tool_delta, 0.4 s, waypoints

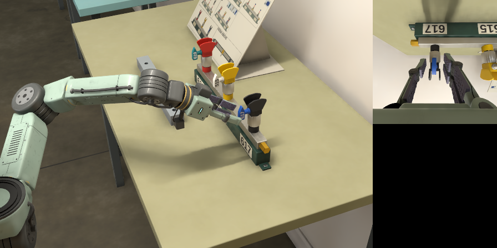R 81 773 1047, 77 57 27, -33 0 94, 40. Base. Camera 921, -3 61 79, 100 5 0

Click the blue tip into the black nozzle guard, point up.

R504442466500500499521 B499500500
